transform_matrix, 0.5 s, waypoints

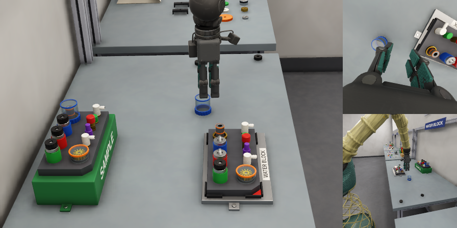R 718 -243 980, 1 1 -100, 37 93 1, 45. Camera 1275 919 1684, -31 -80 -52, -92 39 -5
matrix: -0.929 0.369 0.009 0.718 0.369 0.929 0.007 -0.243 -0.006 0.009 -1.000 0.980; gripper: 0.045

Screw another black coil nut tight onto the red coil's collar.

matrix: -0.833 -0.553 0.004 0.667 -0.553 0.833 0.005 -0.375 -0.007 0.002 -1.000 0.967
